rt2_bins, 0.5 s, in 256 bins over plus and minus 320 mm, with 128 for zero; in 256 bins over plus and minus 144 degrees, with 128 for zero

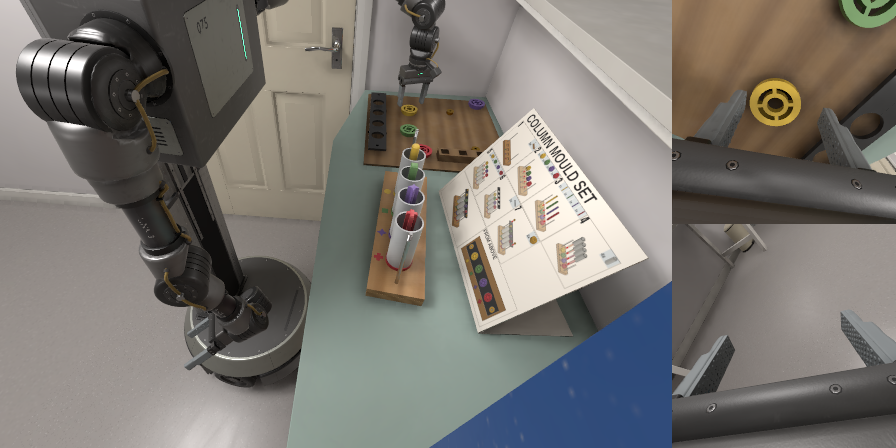R 16 -327 587, -71 -60 -37, -47 79 -39, 110. L 522 546 922, -1 -1 -100, -89 -45 1, 74. Base. Camera 447 -599 1487, -11 66 -74, 98 18 2

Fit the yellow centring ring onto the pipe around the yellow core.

0 128 128 128 128 128 128 0 128 133 125 128 128 128 83 128 128 128
